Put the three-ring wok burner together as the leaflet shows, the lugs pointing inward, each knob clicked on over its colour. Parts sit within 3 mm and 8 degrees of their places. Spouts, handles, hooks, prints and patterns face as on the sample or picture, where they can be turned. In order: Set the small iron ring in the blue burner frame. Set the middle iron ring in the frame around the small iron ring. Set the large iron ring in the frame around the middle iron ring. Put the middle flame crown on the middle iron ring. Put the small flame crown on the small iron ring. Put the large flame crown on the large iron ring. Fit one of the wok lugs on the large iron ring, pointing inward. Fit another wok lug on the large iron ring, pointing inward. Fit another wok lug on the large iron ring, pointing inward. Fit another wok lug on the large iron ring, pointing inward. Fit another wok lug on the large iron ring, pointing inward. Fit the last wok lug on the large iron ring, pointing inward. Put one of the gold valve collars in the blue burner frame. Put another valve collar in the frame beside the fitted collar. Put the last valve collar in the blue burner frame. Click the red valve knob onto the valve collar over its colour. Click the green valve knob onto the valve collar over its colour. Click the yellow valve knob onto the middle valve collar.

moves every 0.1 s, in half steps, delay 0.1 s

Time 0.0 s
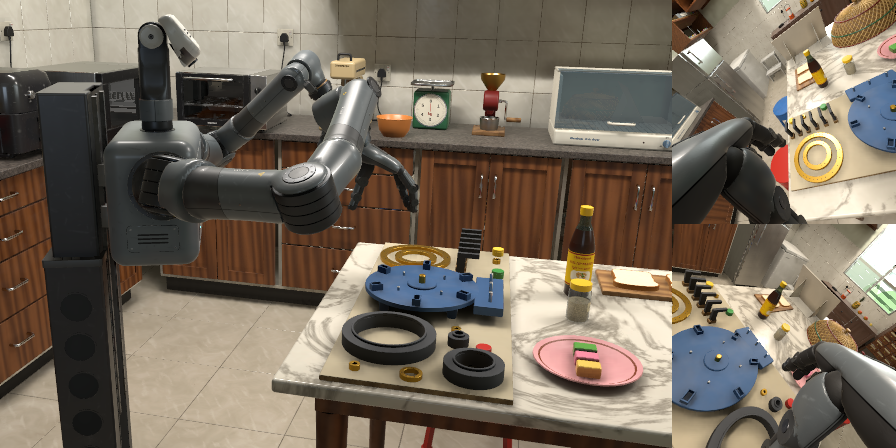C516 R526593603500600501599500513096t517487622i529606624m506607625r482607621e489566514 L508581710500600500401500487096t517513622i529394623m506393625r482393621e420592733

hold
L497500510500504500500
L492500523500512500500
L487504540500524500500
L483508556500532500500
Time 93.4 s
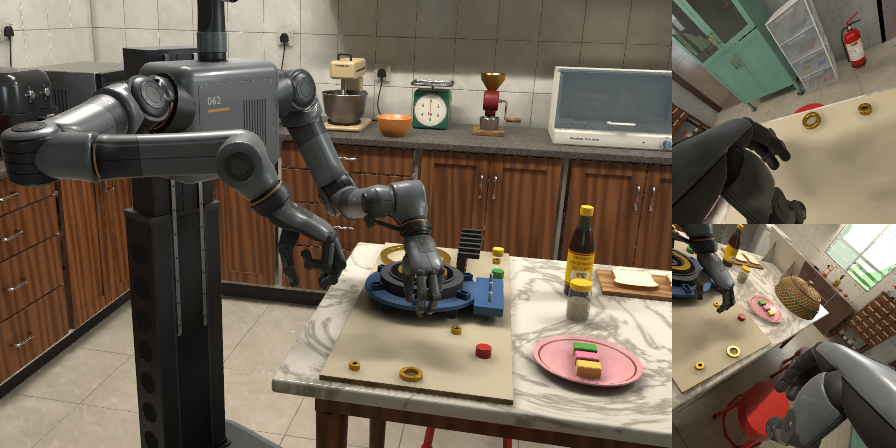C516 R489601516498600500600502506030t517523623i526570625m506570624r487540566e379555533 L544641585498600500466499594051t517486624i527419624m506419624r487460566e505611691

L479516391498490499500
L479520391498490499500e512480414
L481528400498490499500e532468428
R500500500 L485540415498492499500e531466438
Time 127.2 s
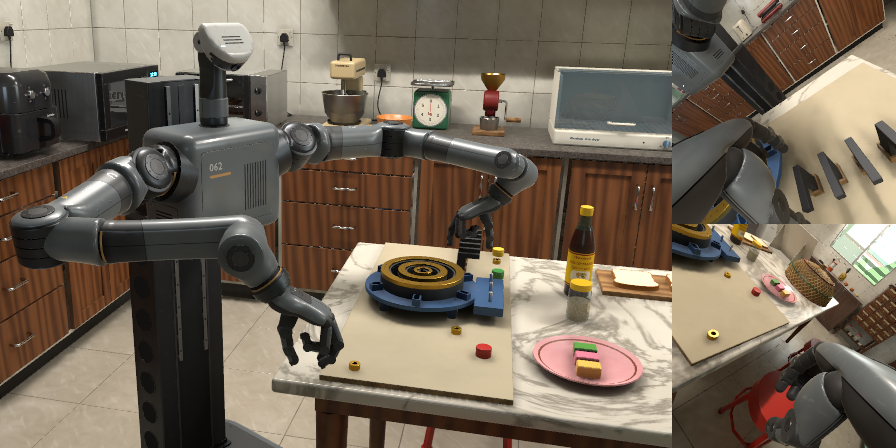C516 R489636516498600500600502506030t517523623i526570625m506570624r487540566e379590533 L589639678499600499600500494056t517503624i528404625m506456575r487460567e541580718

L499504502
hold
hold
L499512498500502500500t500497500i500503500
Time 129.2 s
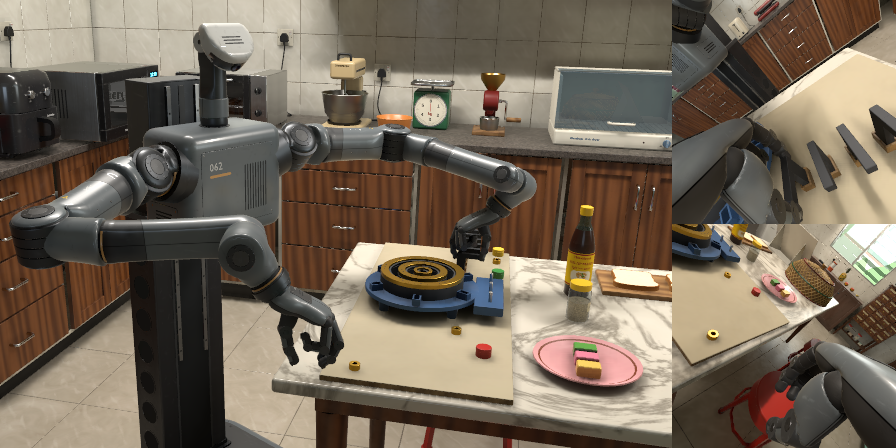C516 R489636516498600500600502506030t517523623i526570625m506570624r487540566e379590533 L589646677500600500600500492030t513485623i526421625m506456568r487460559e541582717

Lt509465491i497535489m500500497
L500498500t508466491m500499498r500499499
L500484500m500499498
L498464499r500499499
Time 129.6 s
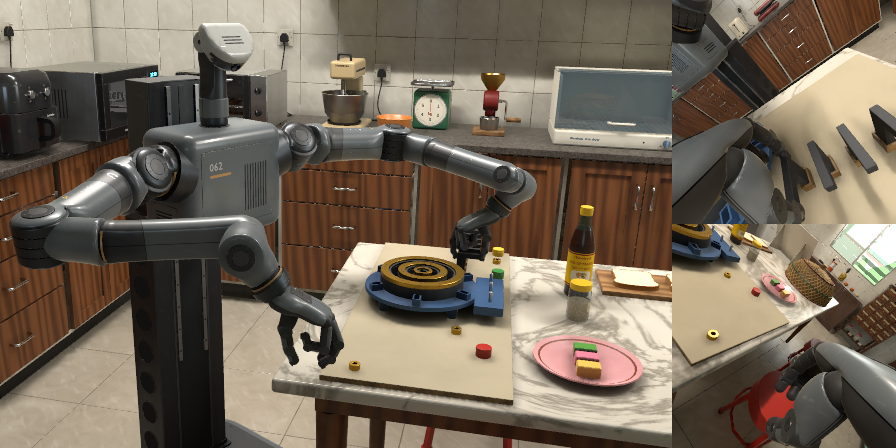C516 R489636516498600500600502506030t517523623i526570625m506570624r487540566e379590533 L589646677500600500600500492031t516486624i526421625m506456564r487458557e541582717

L491440494500498500500t506465491
L483422487499496502500
L464418472500490500500
R500500500 L440428459500484500500
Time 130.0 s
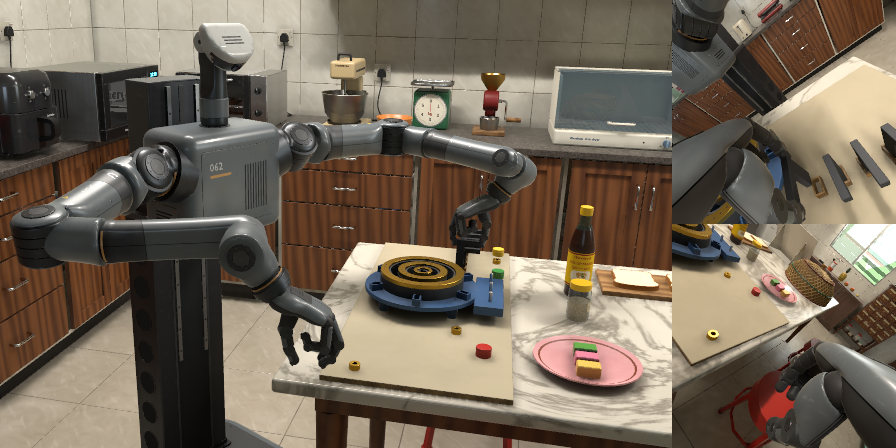C516 R489636516498600500600502506030t517523623i526570625m506570624r487540566e379590533 L587634676500600500600500494031t516486624i526421625m506455563r486458556e540577719

L427440448500482500500e481454524
L420450442499480502500
L416460434499478502500
L414468434499476502500
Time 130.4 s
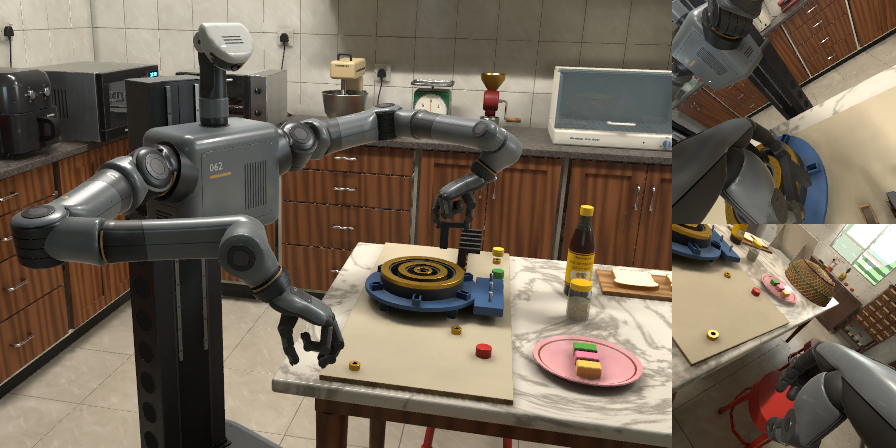C516 R489636516498600500600502506030t517523623i526570625m506570624r487540566e379590533 L573621666500600500600500507031t516486624i526421625m506455563r486458556e536568724

L414474434499476502500
L412478433498476501500
L411486431498478501500
L412496433500478500500
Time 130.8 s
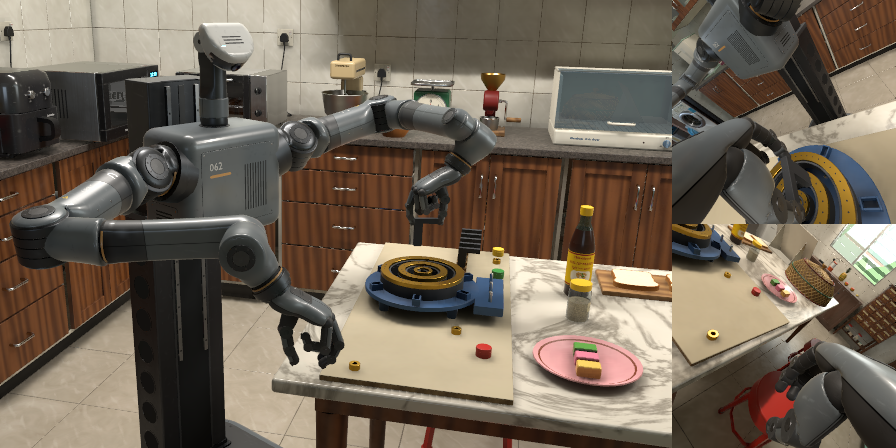C516 R489636516498600500600502506030t517523623i526570625m506570624r487540566e379590533 L554615651500600501597500524031t516486624i526421625m506455563r486458556e533564727

L415514436499478502500t508465491i497536489
L423534440498478501500
L443554456498484501500
L464564472498490501500
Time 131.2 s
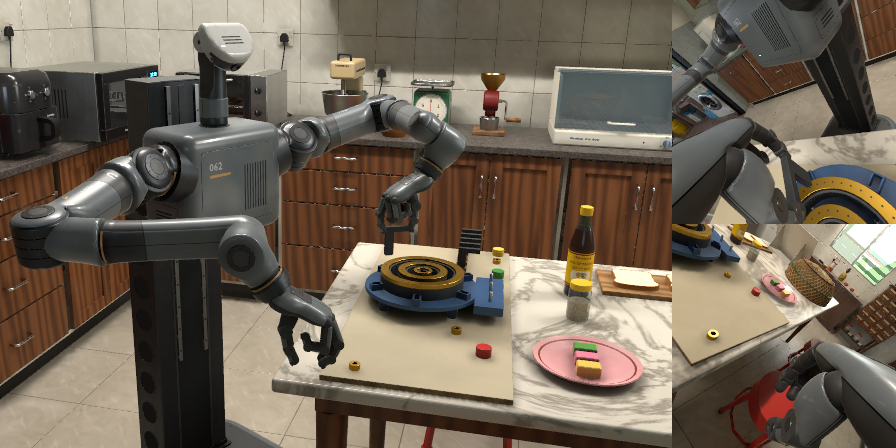C516 R489636516498600500600502506030t517523623i526570625m506570624r487540566e379590533 L536618638500600502592500539032t517486624i526421625m506455563r486458556e534564726

L483558485t505464490i497536488
L493540496
L498520501
hold
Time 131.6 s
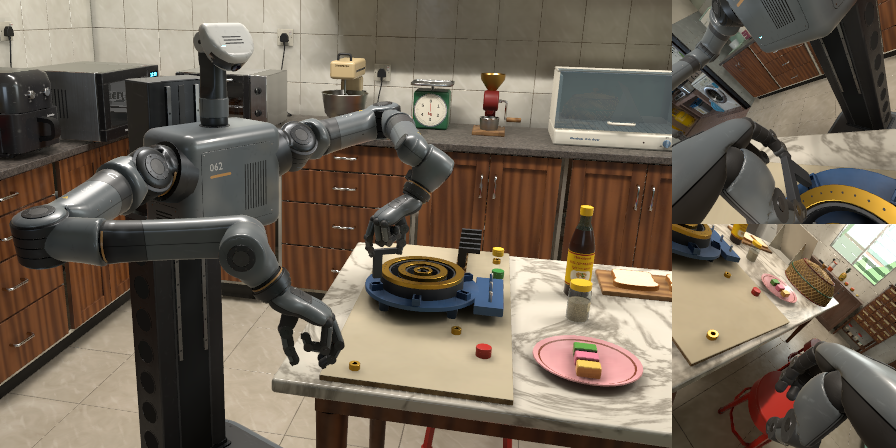C516 R489636516498600500600502506030t517523623i526570625m506570624r487540566e379590533 L531629634499600501590500543031t517486624i526421625m506455563r486458556e535569725

hold
L501498498
hold
L500500500
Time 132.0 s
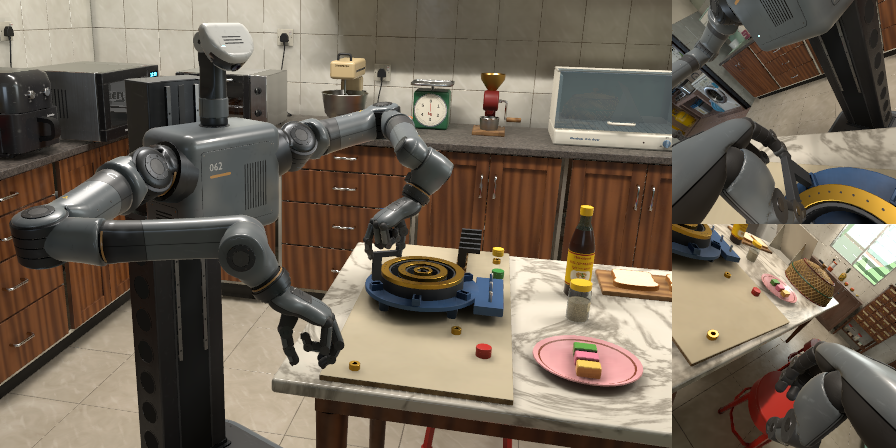C516 R489636516498600500600502506030t517523623i526570625m506570624r487540566e379590533 L531630634499600501590501543031t516486624i526421625m506455563r486458556e535569725

L500506500502496499500e501494498
L502510499502494499500
L502512499
L500514500
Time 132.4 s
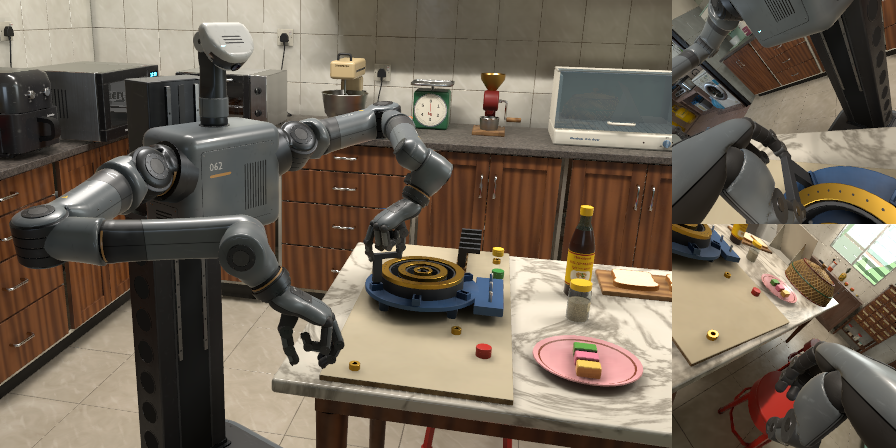C516 R489636516498600500600502506030t517523623i526570625m506570624r487540566e379590533 L532631634500600502589499545031t516486624i526421625m506455563r486458556e535568725

hold
L500502500
hold
hold
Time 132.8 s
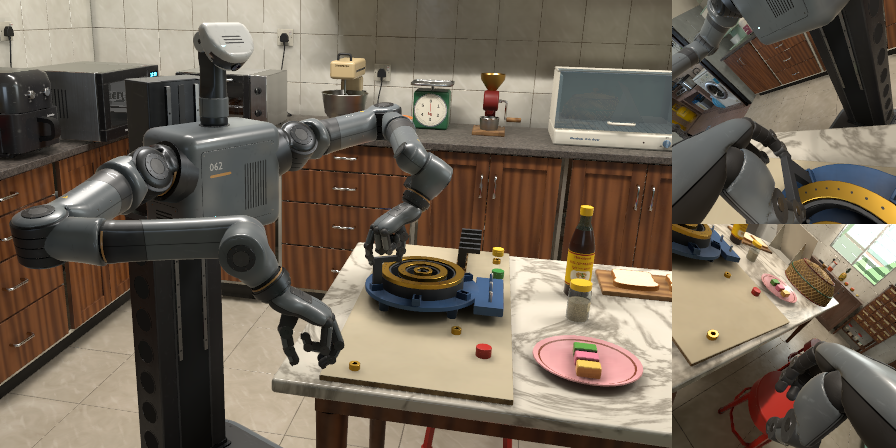C516 R489636516498600500600502506030t517523623i526570625m506570624r487540566e379590533 L532633634500600502589500545031t516486624i526421625m506455563r486458556e536569725

L500506500
L500512500
L500512500
L500508500
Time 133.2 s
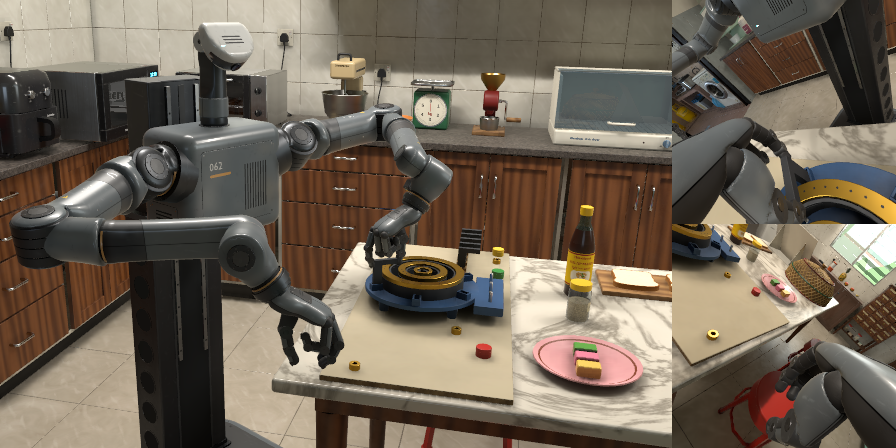C516 R489636516498600500600502506030t517523623i526570625m506570624r487540566e379590533 L532635634500600502589500545031t516486624i526421625m506455563r486458556e536570725

L500504500
L500502500
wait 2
Lt503481497i498519496
L500500500t500499500i500500501
Lt500501500i500499500
Lt500501500i500499500
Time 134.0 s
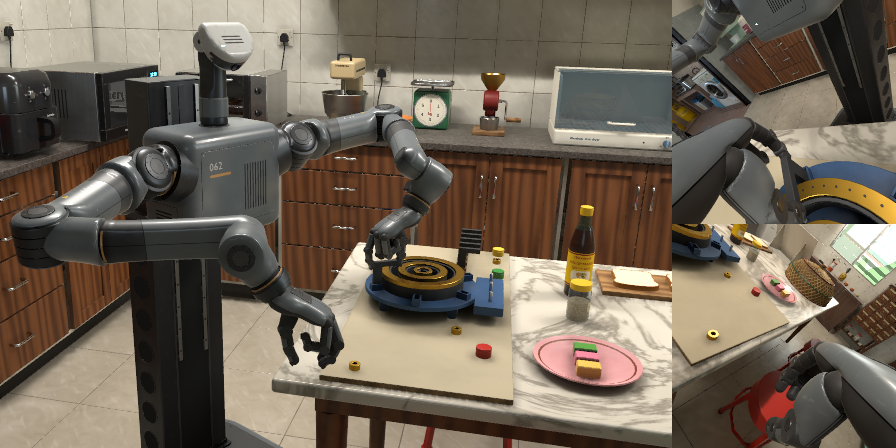C516 R489636516498600500600502506030t517523623i526570625m506570624r487540566e379590533 L532636634499600502589500545033t516487624i527421625m506455563r486458556e536570724

L500500500t500501500i500499500
Lt500502500i500498500
Lt501507500i501494500m500501504r500501504
L500496500t501505500m500500506r500502506
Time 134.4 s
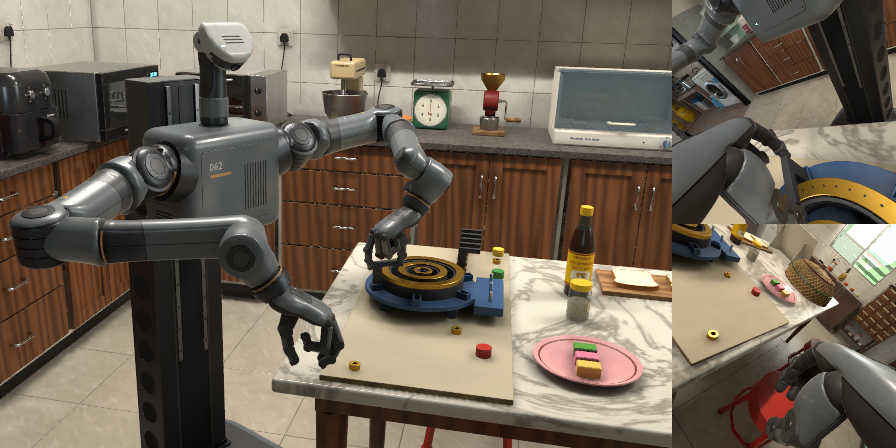C516 R489636516498600500600502506030t517523623i526570625m506570624r487540566e379590533 L532636634500600502589500545037t516490624i527418625m506455563r486458556e536570724

L500484500t501508500i501491500m500499507r500502508
L501470502t500510500i501488500m500500506
L510460509500504500500i501492500m500501505r500500504
L523456521500506500500t500505500i500497500m500501504
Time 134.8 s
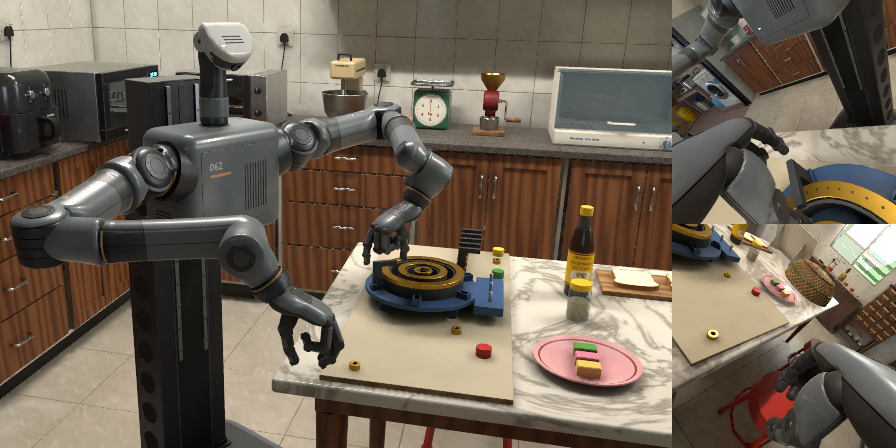C516 R489636516498600500600502506030t517523623i526570625m506570624r487540566e379590533 L532631634500600502589499545054t517500624i528405626m506455572r487460564e536569725

L545466541500510500500r500500502
L563482558500516500500
L573498567499520502500
L577510570499520502500
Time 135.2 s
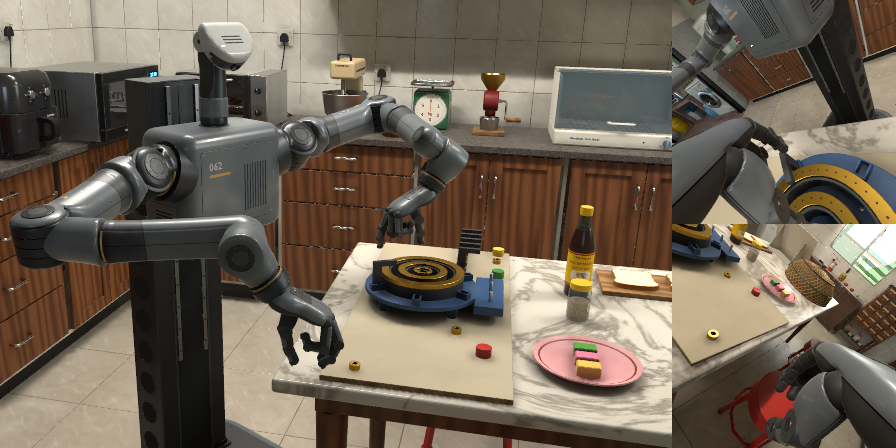C516 R489636516498600500600502506030t517523623i526570625m506570624r487540566e379590533 L543625644500600501593500536057t517503624i528404625m506456575r487460567e533565727

L579516570500520500500
L577518570502522499500
L577518570502522499500
L577520570500520500500
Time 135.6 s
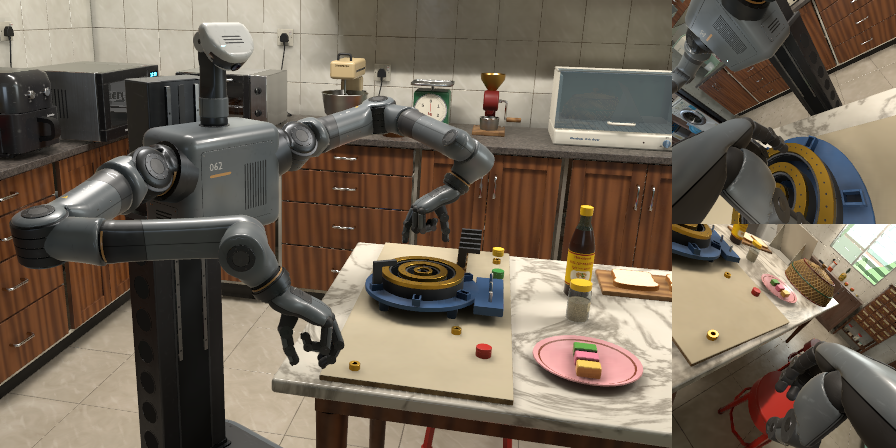C516 R489636516498600500600502506030t517523623i526570625m506570624r487540566e379590533 L559628659500600500598500521057t517504624i528404625m506456575r487460567e532565728

L579520570500520500500e511514489
L579520570502520499500
L579518570502520499500
L577520570502520501500
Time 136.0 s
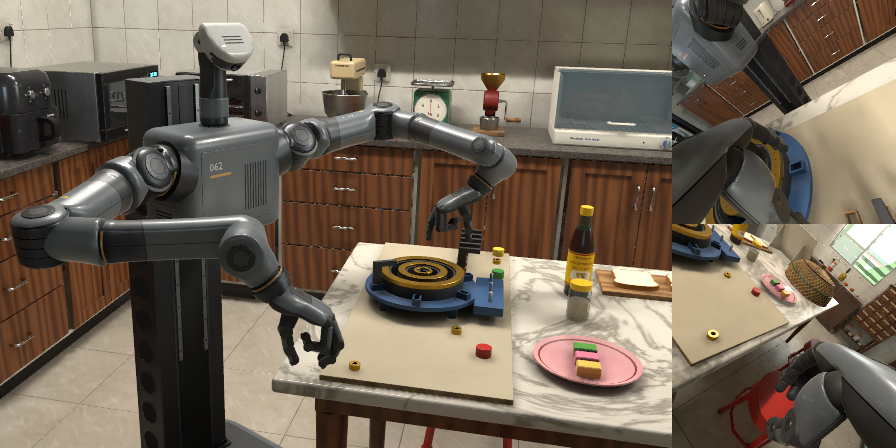C516 R489636516498600500600502506030t517523623i526570625m506570624r487540566e379590533 L576632674500600499600500507057t517504624i528404625m506456575r487460567e535569726

L569522562500520500500
L557526550501516498500
L539528533502510499500
R498500499 L520526518502506499500
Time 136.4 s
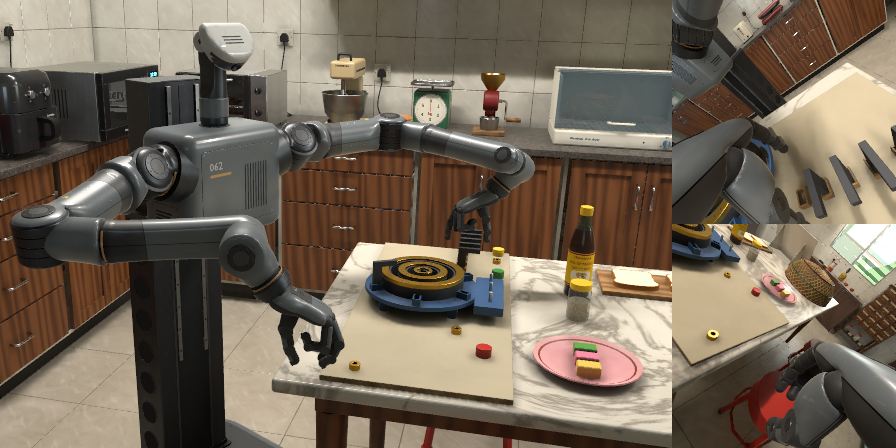C516 R489636516498600500600502506030t517523623i526570625m506570624r487540566e379590533 L590637686499600499600501494057t517504624i528404625m506456575r487460567e538576721

L507516506
hold
hold
L500514500501500498500t500498500
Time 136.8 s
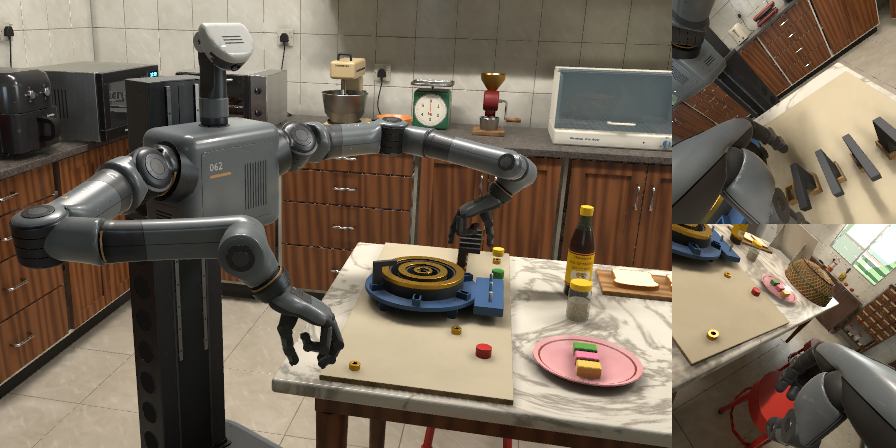C516 R489636516498600500600502506030t517523623i526570625m506570624r487540566e379590533 L592640688499600499600501492057t517504624i528404625m506456575r487460567e540578720

L500528500t500492500i499506500
L498530499t500489500i499510500
L498524499t500489500i499510500
L500514500t500490500i499509500
